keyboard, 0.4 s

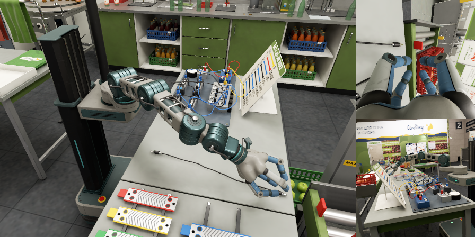R 315 635 516, 79 58 -20, 22 -58 -79, 35, tips 0 -27 157, 27 0 157, 0 27 157, -27 0 157. Base. Camera 1584, 0 59 81, 100 1 0

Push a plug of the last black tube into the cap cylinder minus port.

> d16 f16 w23 e4
